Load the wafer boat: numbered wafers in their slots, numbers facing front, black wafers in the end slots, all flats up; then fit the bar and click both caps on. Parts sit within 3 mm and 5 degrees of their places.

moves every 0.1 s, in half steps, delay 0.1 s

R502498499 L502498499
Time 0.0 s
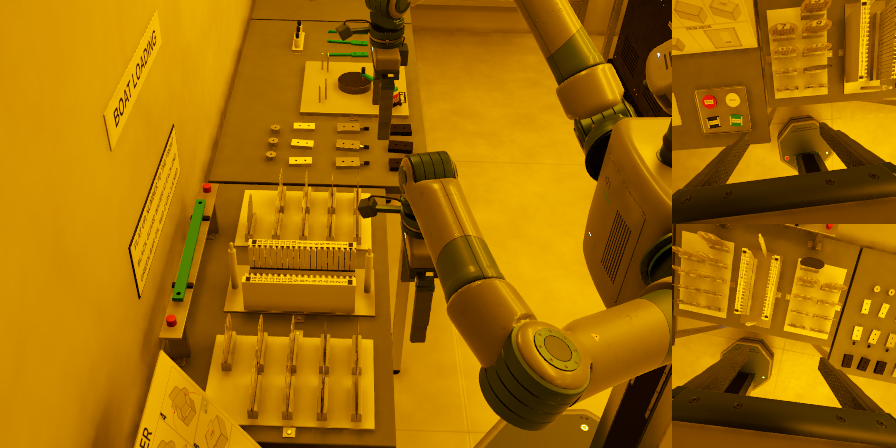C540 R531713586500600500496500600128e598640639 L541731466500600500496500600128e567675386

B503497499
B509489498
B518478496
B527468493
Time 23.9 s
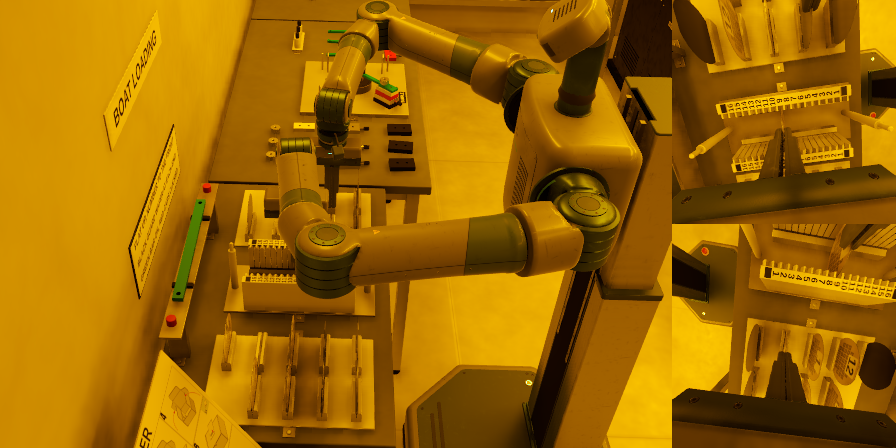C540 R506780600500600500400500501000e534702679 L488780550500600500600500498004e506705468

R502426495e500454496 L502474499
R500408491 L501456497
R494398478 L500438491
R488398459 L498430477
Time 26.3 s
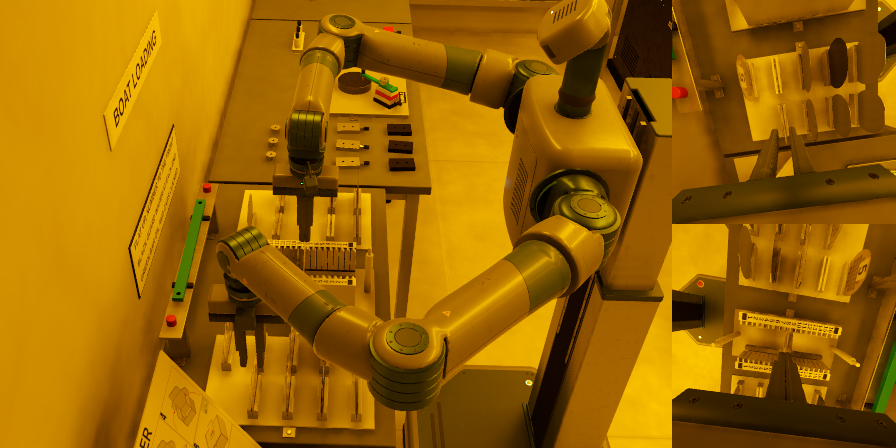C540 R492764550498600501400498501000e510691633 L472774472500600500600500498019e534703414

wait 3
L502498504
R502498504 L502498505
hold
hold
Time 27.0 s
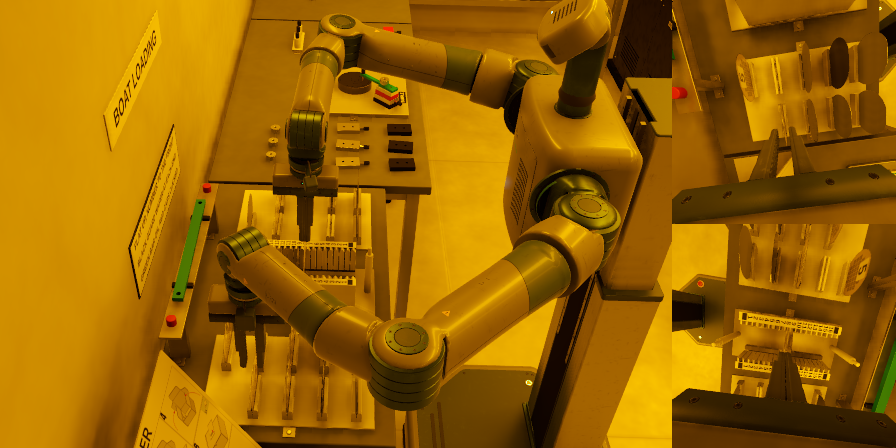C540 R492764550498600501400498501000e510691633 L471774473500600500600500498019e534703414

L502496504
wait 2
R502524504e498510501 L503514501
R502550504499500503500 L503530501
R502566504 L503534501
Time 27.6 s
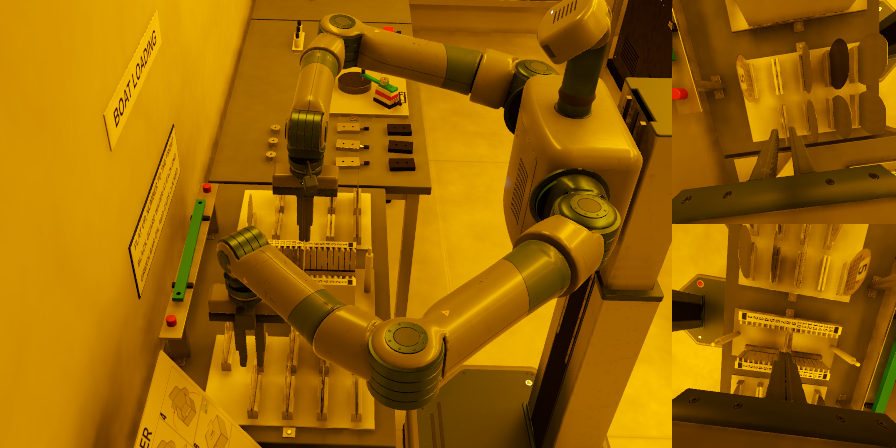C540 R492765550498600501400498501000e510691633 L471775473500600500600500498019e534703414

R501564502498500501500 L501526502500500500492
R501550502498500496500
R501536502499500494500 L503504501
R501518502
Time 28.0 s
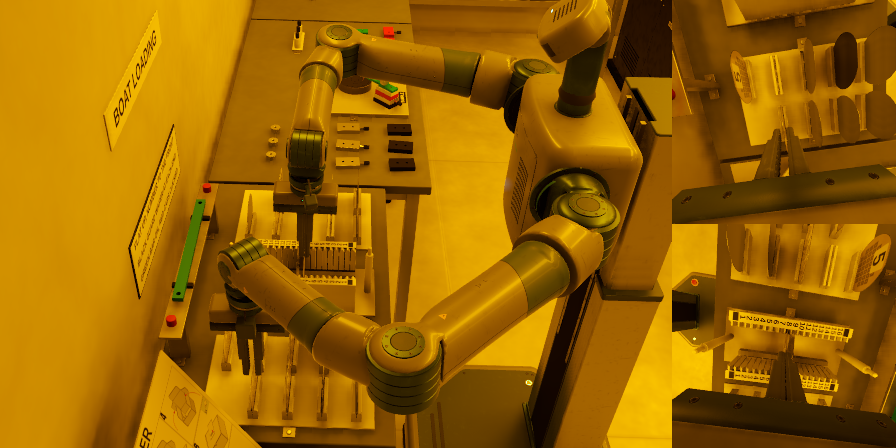C540 R492777550498600500400498501000e510698633 L471780473500600500600500498011e533706415

hold
R503500501
L503498503500500500489
hold
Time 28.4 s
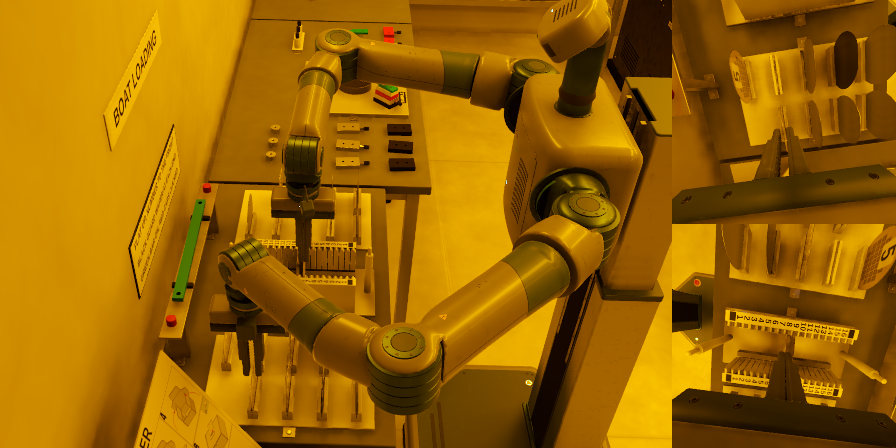C540 R492779550500600500400500501000e510700633 L471781473500600500600500498011e533706414

R503500501 L501498502
hold
R503500501500500500510
R503500501500500500507
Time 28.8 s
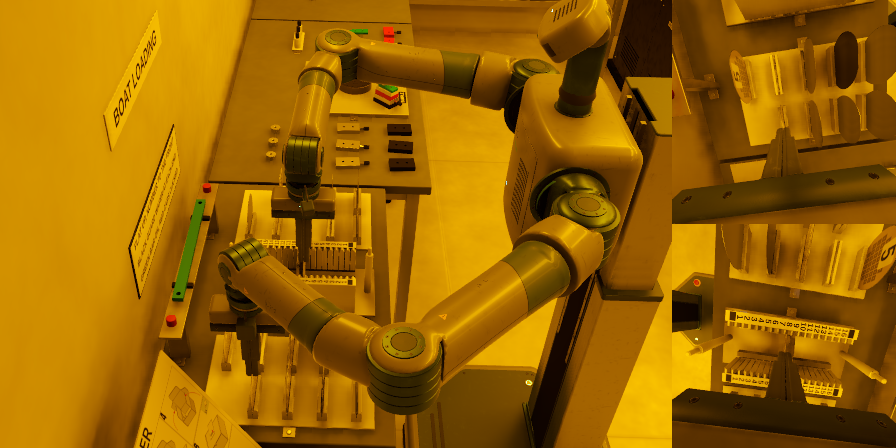C540 R492779550500600500400500501001e509700633 L471781473500600500600500498000e533706415

L503494501
R501496502 L503474501
R501490502 L503446503
R503472503 L502418505
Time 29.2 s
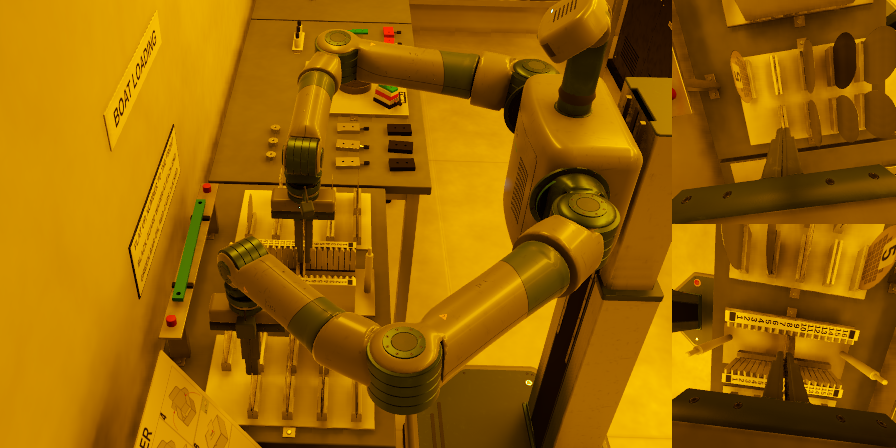C540 R492780550500600500400500501004e509700632 L471778473500600500600500498000e534706414

R504454505 L506400513e496456506
R508436512 L513392529e488450517
R511430524 L523394551e481448526
R522444554 L533416577e473458537
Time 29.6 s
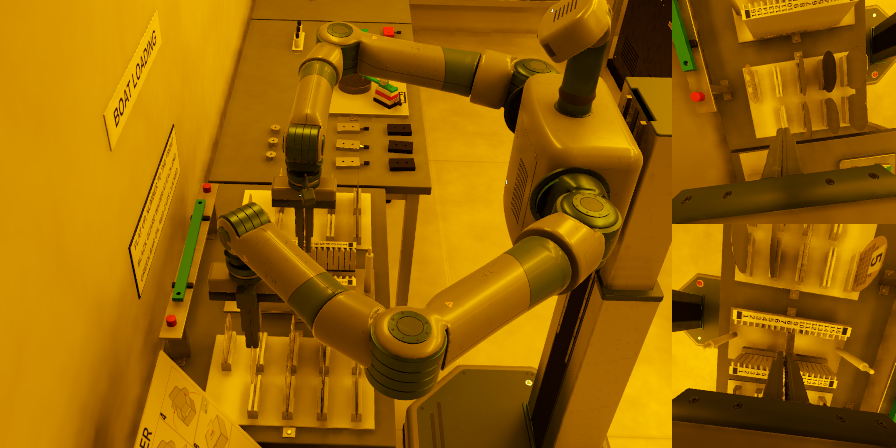C540 R492771551500600500400500501004e510696633 L473761476500600500600500498000e533698415

R534464584500500500515 L540442598e466466546
R545486607 L546468615500500500500
R550498618 L548486619
R551502622e555500611 L550496620
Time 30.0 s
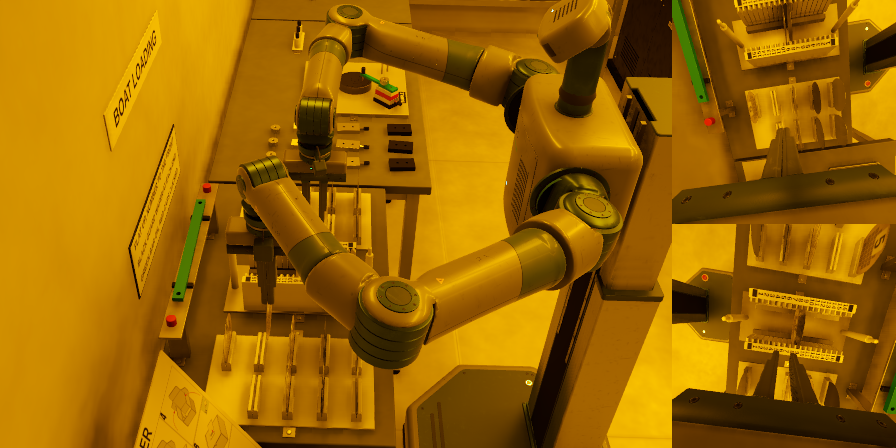C540 R498765566499600500400499501019e515691647 L479751493499600500600501498000e528691422

R550504620 L550498620500500500500
R552504619 L550498620
R552504619 L549498621501500502500e455488584
R550504620 L547498622e457486590
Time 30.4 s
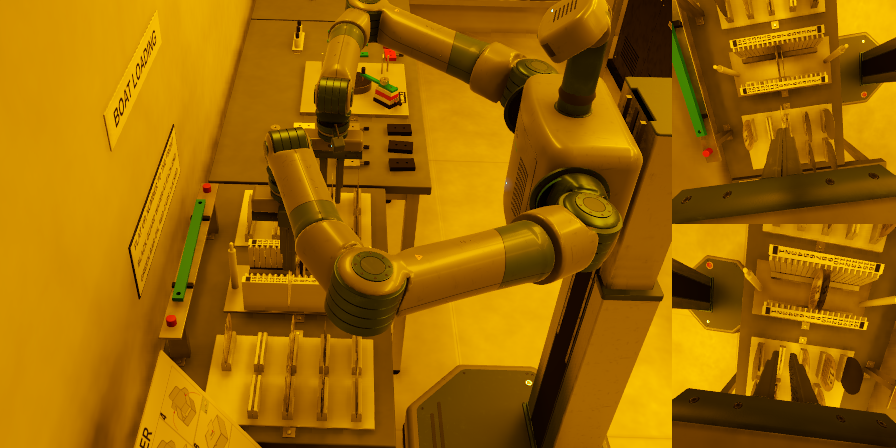C540 R507766588499600500400499501019e526692668 L488751515499600499600501498000e520690435

R550504620 L544498621
R552504619 L536502622
R551506617 L524506621
R546512606 L515528601
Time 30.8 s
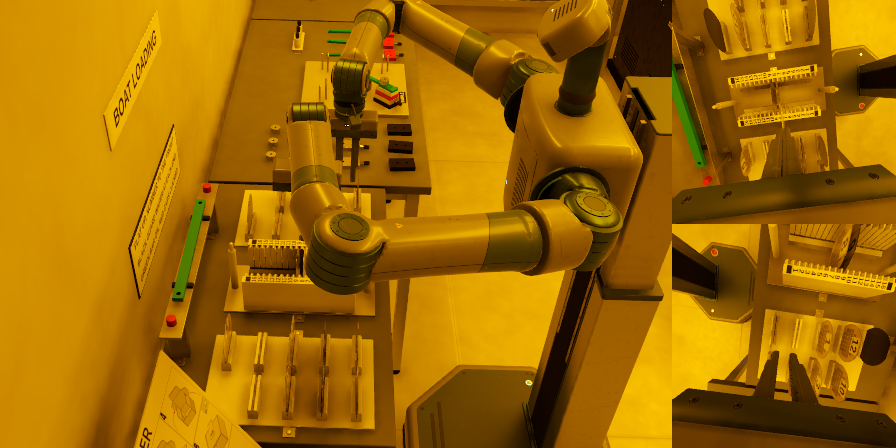C540 R516767610499600500400499501019e543694688 L495751538498600499600502498000e512687452

R539518590e591518564 L506548572501500502500
R529524564e565512541 L504558538
R518528540e543512527 L502552514
R511524519 L501536502
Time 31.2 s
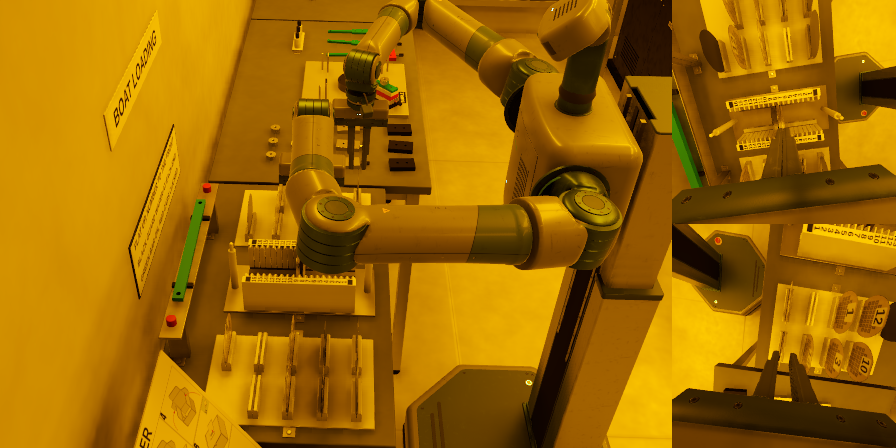C540 R522771626499600499400499501019e560697700 L496760550498600499600502499000e508691466

R506518508 L502522499
hold
L502502499501500502500
hold
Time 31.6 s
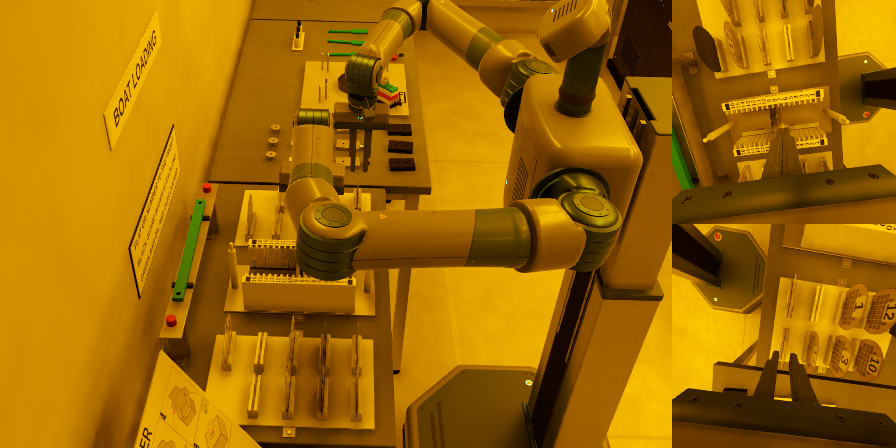C540 R523774628500600500400500501019e563699702 L496764551498600500600502498000e507694466

hold
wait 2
R501498497 L502500495
R500498496 L501500493
hold
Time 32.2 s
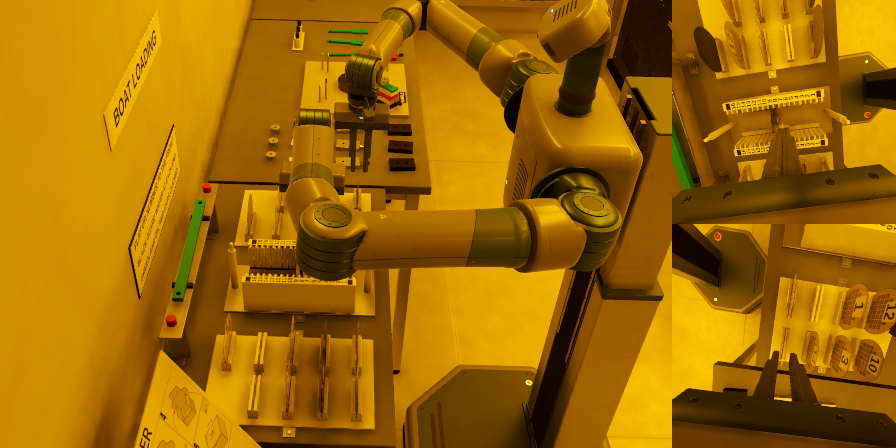C540 R523774628500600500400500501019e563699702 L496764551497600500600503499000e507694466

R502498495
hold
hold
hold
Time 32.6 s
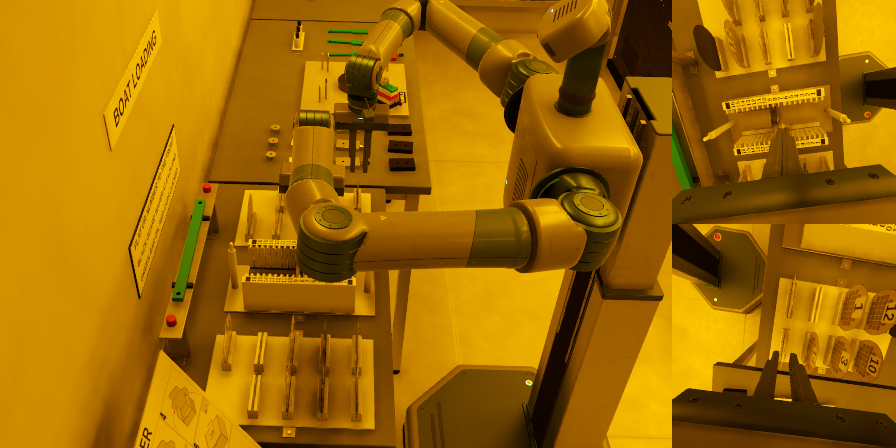C540 R523774627500600500400500501019e563699702 L495764550497600500600503499000e507695466

R502514499 L503524497e498514501
R502530499 L503552497e497530499
R501534497 L501568497e497540499
R503526497500500500492 L499564498e497540503
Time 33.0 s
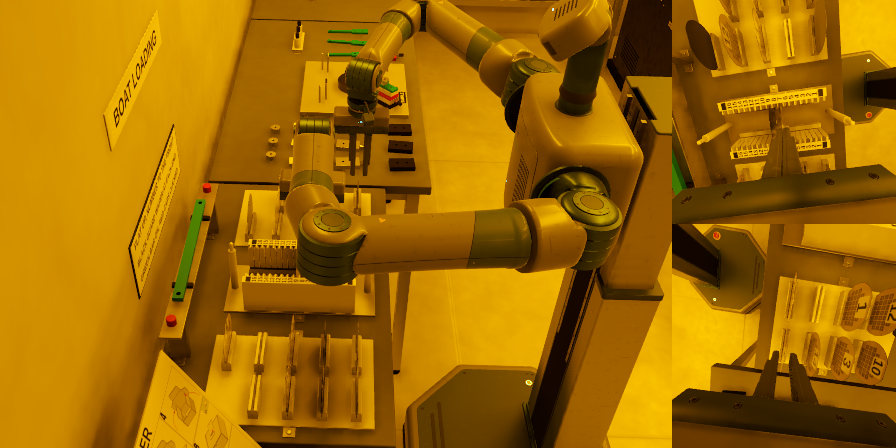C540 R523778627500600500400500501019e562700702 L496770550497600500600503499000e507697466

L500550500501500497500e498534501
R504502498 L502534499500500496500
L501520497500500496500
R502500499
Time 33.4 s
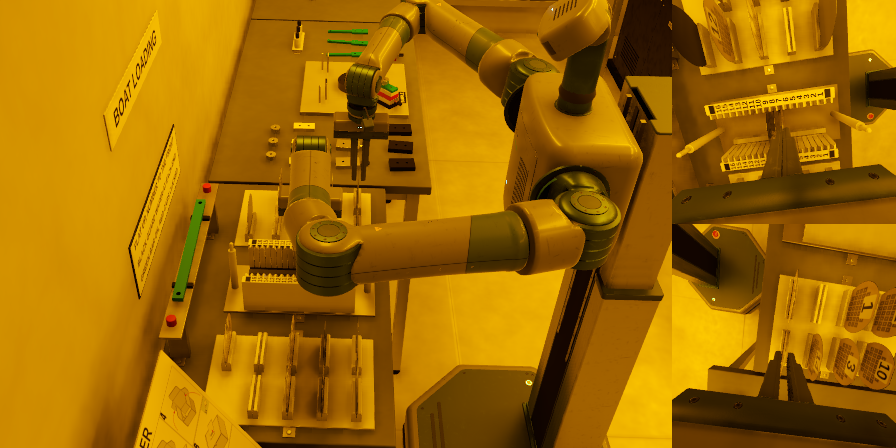C540 R523780627500600500400500501011e562701702 L495779550499600500600501499000e507703466

hold
R501498497500500500489
hold
hold
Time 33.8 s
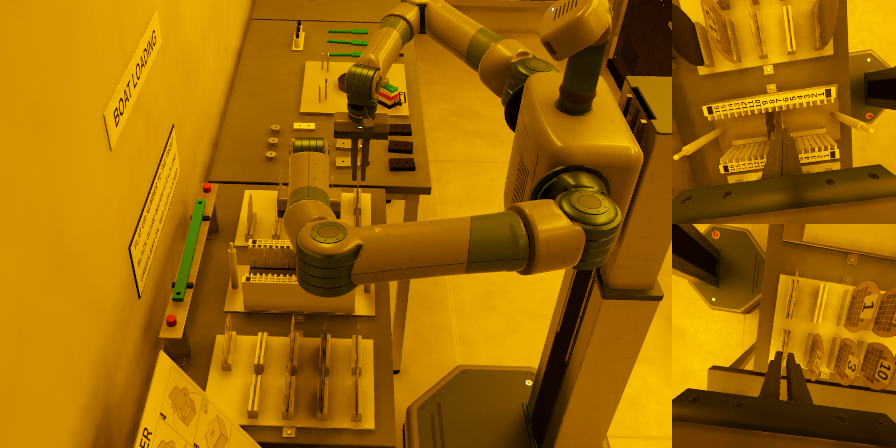C540 R523781627500600500400500501000e562701702 L495779550500600500600500498000e507703466

hold
L502502499500500500510
L502502499500500500507
R502494499 L499500498
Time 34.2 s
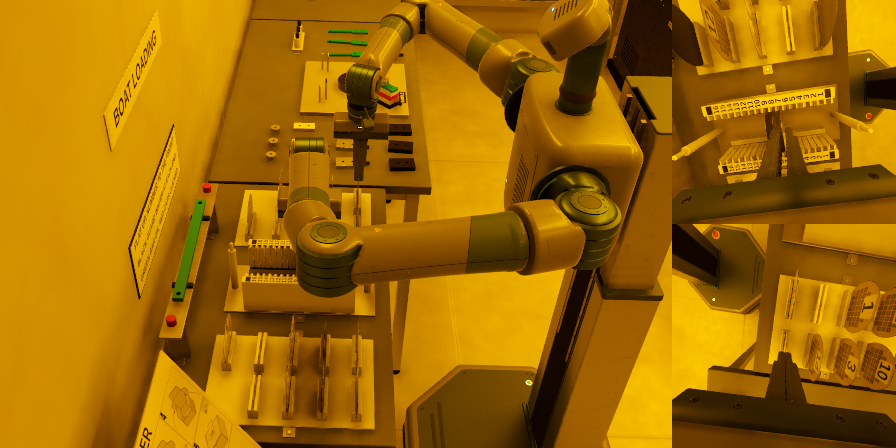C540 R523781627500600500400500501000e562701702 L495779550500600500600500498009e507704466

R502474499 L499498498
R501448497 L501490497
R502420495 L504474498
R499402489 L503456497
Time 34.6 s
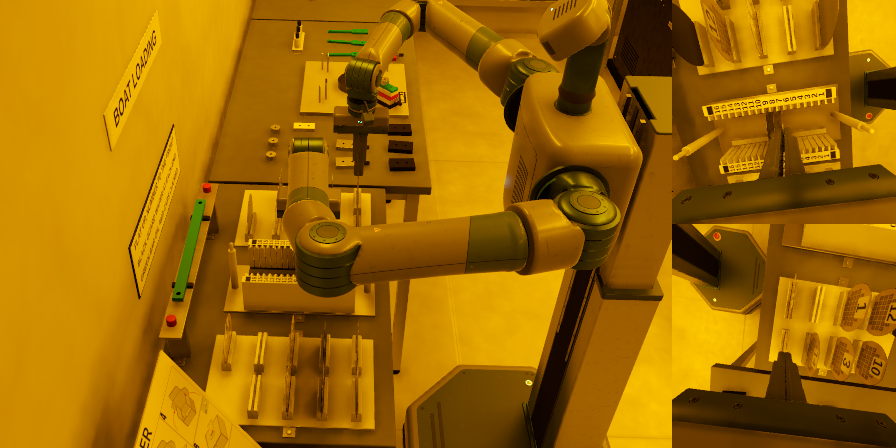C540 R523775627500600500400500501000e562700702 L495779550500600500600500498004e507703466

R492394473 L499440494
R484396450 L491432484
R473416422 L472444462
R465442399e404452425 L454460438500500500515
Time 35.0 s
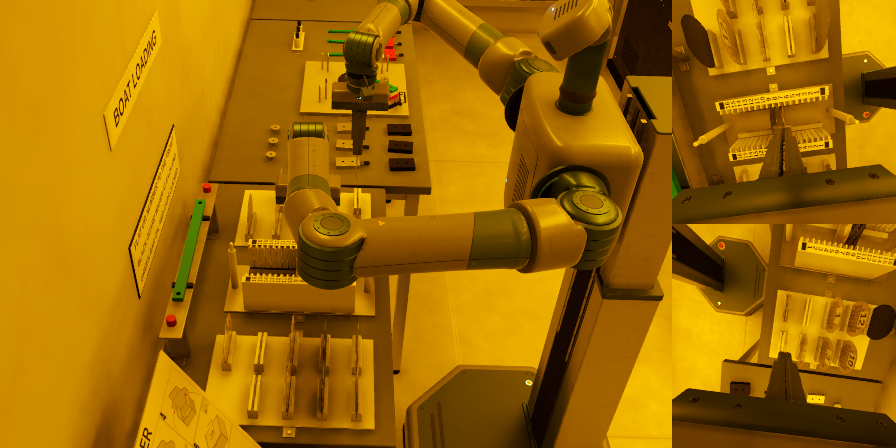C540 R521757622499600500400499501000e559692699 L494769549500600500600500498004e507698465

R458468385e396460411 L439482420
R456486379e397472404 L433496412
R456494379499500503500e403480399 L430502409
R456498379 L430504409
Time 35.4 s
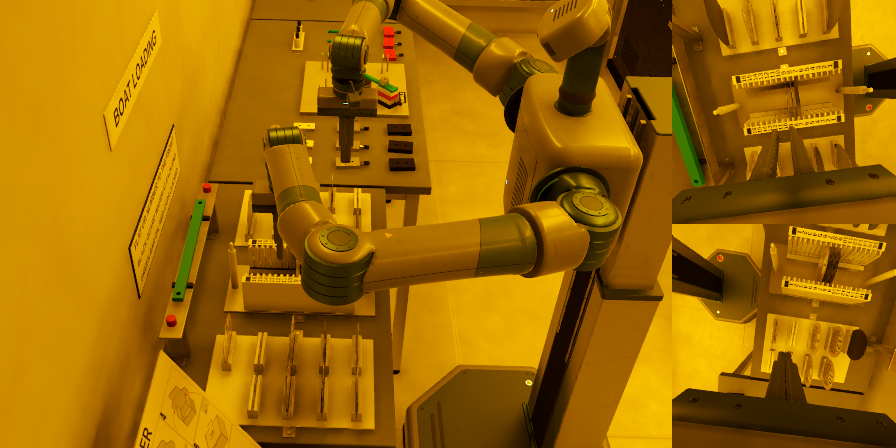C540 R513751601500600500400500501000e541684684 L483766535500600500600500498019e510696455

R456500379 L430504409e519504450
R456500379 L430504409e518502457
R458498379 L428506410
R462498379499500503500 L429508412
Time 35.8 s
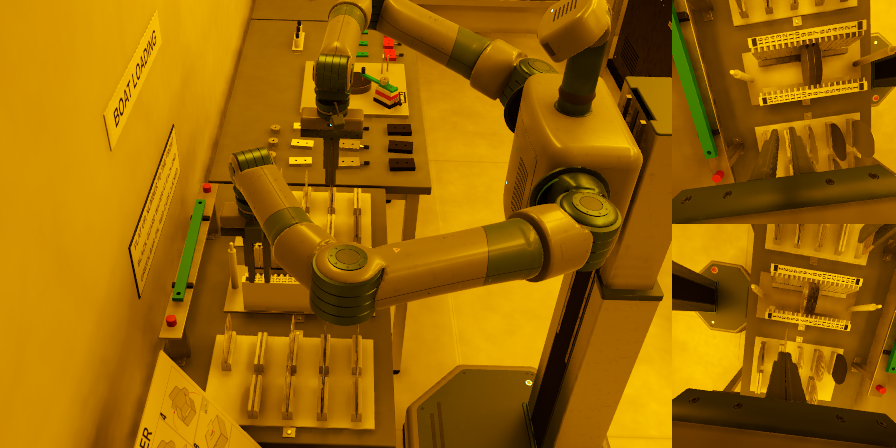C540 R504751580499600500400499501000e526682664 L470767518500600500600500498019e513697446

R470500377e444496383 L437512419
R480508379e452498386 L446518430
R490528401 L462526451
R497548427499500503500 L477530469
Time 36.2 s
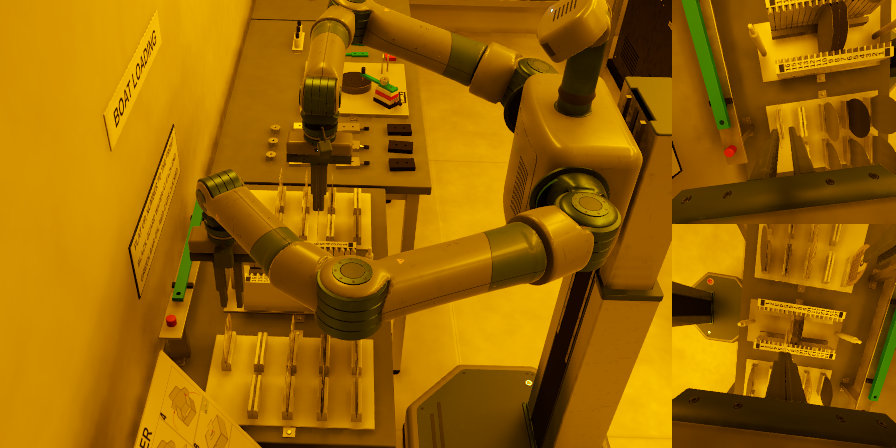C540 R499752557499600501400499501000e515681643 L458770504501600500600499498019e515699441

R500556461 L489524485
R501552484 L496514495
R503536497 L500506500
R503522501499500503500
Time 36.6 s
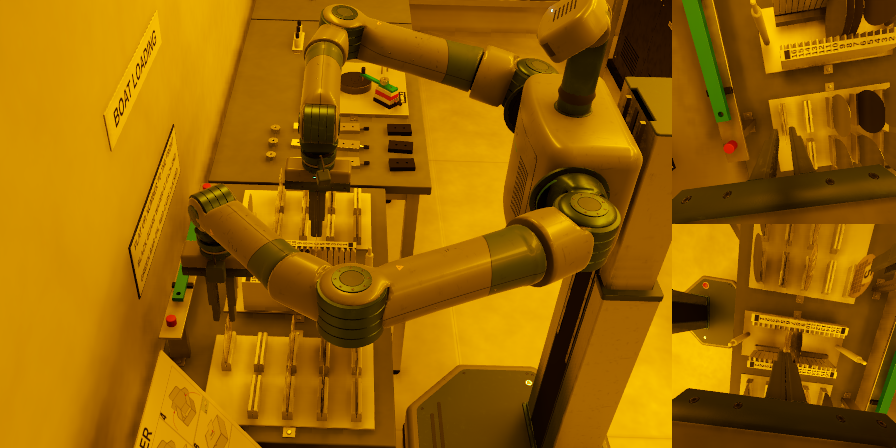C540 R499762550498600500400498502000e511686633 L456774501500600500600500498019e516702440

R503508501
hold
L503498501
hold
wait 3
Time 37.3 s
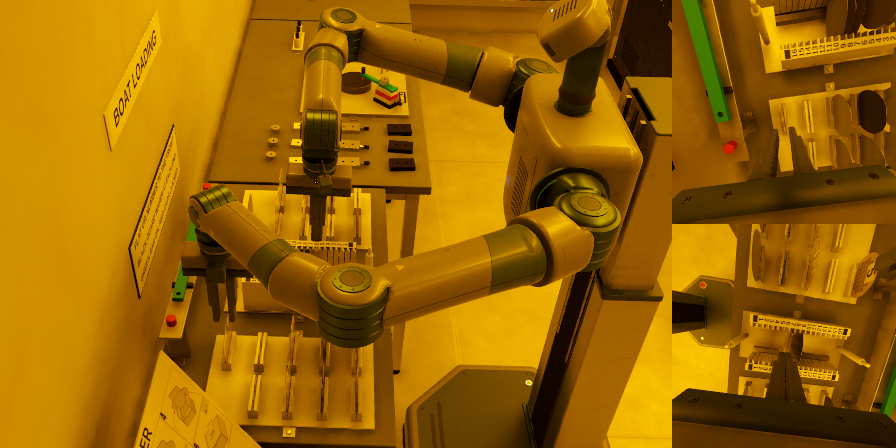C540 R499764550497600500400497502000e511688633 L456774501500600500600500498019e516702440

R502498505 L504498505
hold
hold
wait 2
R503526501 L501514502
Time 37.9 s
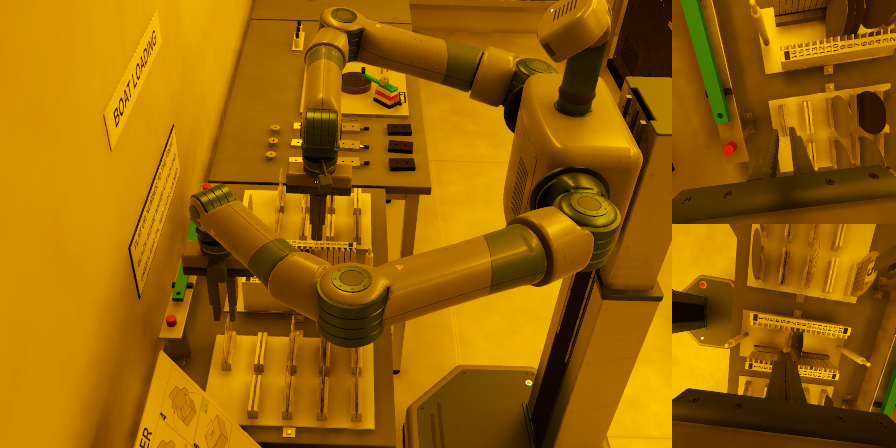C540 R499764550497600500400497502000e511688634 L456774501500600500600500498019e516702440

R503552501 L501530502
R503568501 L501534502
R500566500e494538492 L501524502500500500492
R501552502500500496500 L503512501
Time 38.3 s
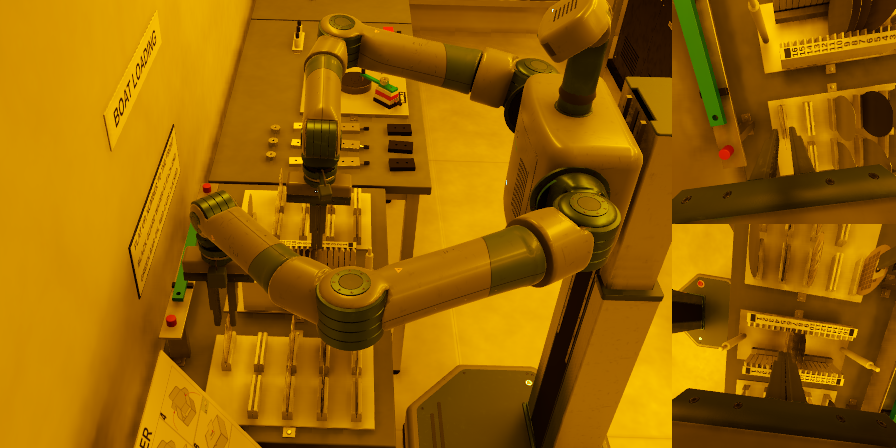C540 R499771550497600500400497502000e510692634 L456779501500600500600500498019e515704441

R501536502
R501518502500500496500
hold
R503500501 L503498501
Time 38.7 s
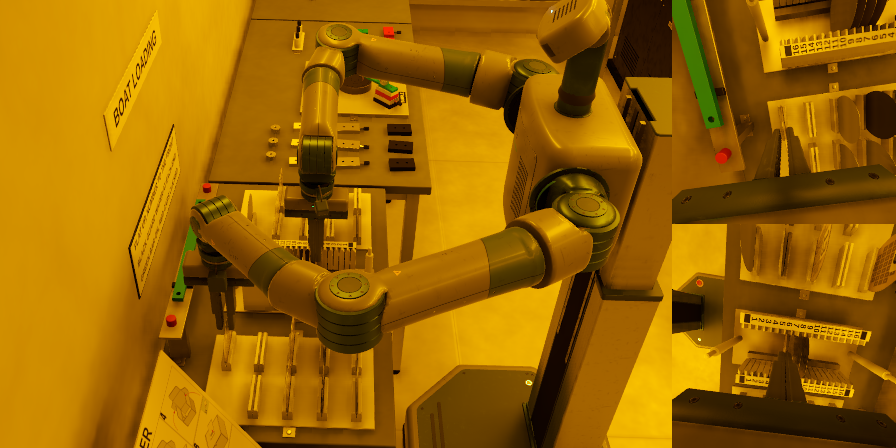C540 R498779550499600500400499502000e510697633 L456781501500600500600500498011e515706441

L503498501500500500489
R503500501
hold
hold
